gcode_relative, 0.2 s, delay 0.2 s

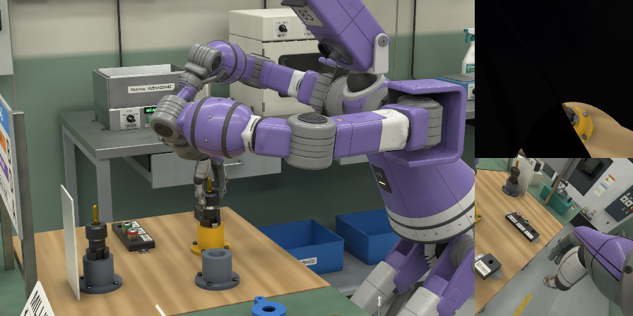R 474 -277 182, 0 0 -100, 97 25 0, 31, tips 15 24 124, 24 70 125, 7 70 125, -10 40 66. L 503 43 122, -1 1 -100, 82 57 0, 37, tips 15 -20 124, 23 -72 125, 6 -72 125, -10 -43 56. Base. Camera 1065 1591 636, -36 -90 -25, -93 38 -1

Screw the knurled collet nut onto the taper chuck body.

T1 G91 G1 X0.0 Y0.0 Z0.0 A0.0 B0.0 C0.0 S31.0
T2 G91 G1 X0.0 Y0.1 Z-0.4 A0.2 B-0.4 C19.4 S49.6
T2 M100 (thumb) -0.1 2.9 0.0
T2 M100 (index) 0.0 -2.6 0.0
T2 M100 (middle) 0.0 -2.2 0.0
T2 M100 (ring) 0.0 0.3 4.7
